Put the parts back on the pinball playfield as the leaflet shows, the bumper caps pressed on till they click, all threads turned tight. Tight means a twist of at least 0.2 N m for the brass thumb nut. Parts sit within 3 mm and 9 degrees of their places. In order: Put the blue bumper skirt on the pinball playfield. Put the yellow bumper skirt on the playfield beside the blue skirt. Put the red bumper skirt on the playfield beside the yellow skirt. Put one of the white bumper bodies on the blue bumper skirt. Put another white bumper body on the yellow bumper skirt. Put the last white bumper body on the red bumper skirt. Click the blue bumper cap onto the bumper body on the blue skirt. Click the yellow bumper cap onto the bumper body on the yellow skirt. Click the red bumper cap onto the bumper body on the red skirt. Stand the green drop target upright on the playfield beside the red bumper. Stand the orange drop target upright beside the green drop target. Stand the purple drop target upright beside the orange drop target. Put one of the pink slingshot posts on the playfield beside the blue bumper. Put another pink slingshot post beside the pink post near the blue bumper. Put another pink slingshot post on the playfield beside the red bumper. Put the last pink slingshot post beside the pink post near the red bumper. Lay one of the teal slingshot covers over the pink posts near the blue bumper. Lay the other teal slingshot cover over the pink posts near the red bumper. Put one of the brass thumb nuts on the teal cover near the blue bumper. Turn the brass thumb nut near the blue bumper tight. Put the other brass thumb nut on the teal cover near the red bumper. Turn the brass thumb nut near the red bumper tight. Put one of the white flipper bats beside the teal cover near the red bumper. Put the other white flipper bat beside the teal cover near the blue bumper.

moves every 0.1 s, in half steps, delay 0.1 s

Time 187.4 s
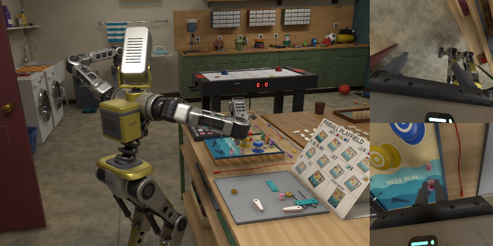C519 R565661643500600500516500401017e557615572 L397601738500600500576500435110e346558688

R498482605e498500605
R498482605e491494606
R499484606e482490608
R499488606
R499496603
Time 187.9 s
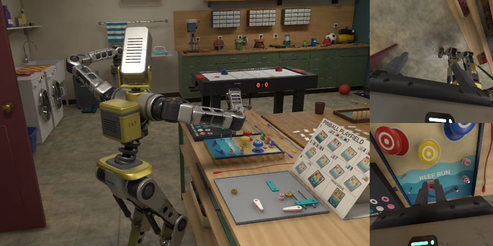C519 R564656672500600499516499401017e555615602 L396601738500600500576500435110e346558688

R499518591
R499538569
R500542540
R503532516
R503518503
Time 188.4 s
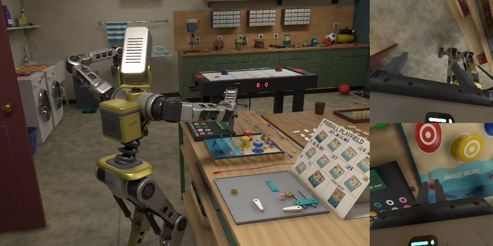C519 R564661693500600499516499401017e546613624 L396601738500600500576500435110e346558688

hold
hold
hold
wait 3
R499510498
R499518498
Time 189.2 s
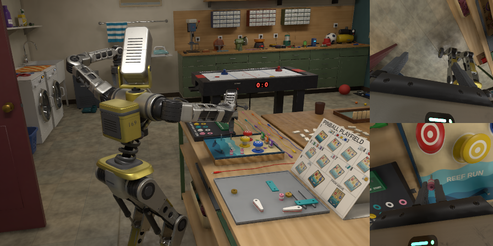C519 R564664693500600500516500401017e545614624 L396601738500600500576500435110e346558688

R499520498
R500520500
R500526500
R500532500
R500532500
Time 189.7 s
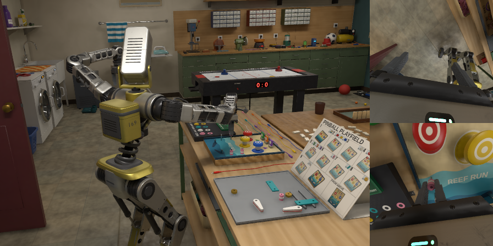C519 R564669693500600500516500401017e545617624 L396601738500600500576500435110e346558688

R500528500
R500520500
R500512500
hold
hold
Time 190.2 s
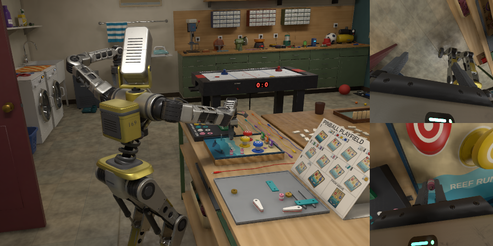C519 R564676693500600500516500401017e544619624 L396601738500600500576500435110e346558688

R498502501500500500512
hold
R500502500
hold
R500498500
R500486500
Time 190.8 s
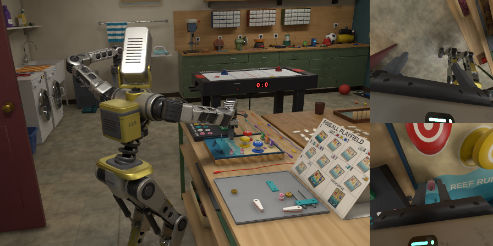C519 R564676693500600500516500401029e544619624 L396601738500600500576500435110e346558688

R500470497
R504448486
R507434468
R515442437
R520464409
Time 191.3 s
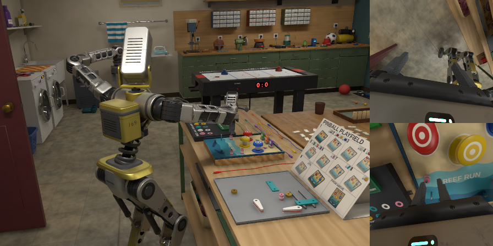C519 R565664688500600500516500401029e548616620 L396601738500600500576500435110e346558688

R522486397
R522500394
R522508391
R522508391498500501503
R524508393
